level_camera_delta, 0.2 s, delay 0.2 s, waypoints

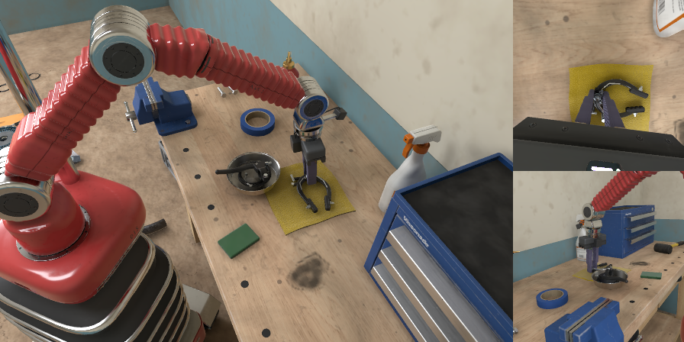R 146 799 711, 12 99 2, 19 0 -98, 21. Camera 825, 0 74 68, 100 0 0

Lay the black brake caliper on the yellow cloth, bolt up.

R500505500500499500511
